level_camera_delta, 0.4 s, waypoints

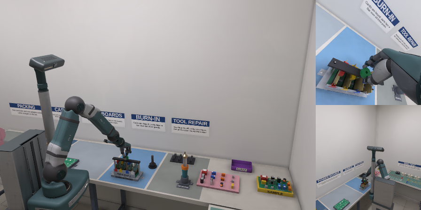R -239 825 1480, 0 100 0, 58 0 81, 10, tips 3 27 124, 26 60 127, 7 44 69. Base. Camera 969, -1 29 96, 100 3 0

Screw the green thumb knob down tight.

R501500499500500500490t517515496i493485494m500500499 B500500500
